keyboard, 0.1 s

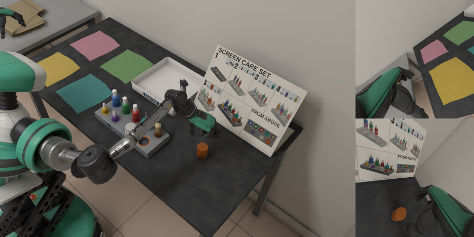R 104 983 792, -1 100 -1, 100 1 -10, 65, tips 15 7 125, 24 87 126, 6 87 125, -10 40 66, -21 39 59. L -761 909 1346, 0 100 0, -56 0 -83, 96, tips 15 12 123, 21 -106 124, 4 -106 125, -13 -107 122, -28 -104 102. Base. Camera 1124, 1 75 66, 100 -1 0

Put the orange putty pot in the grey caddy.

R> f10 x1
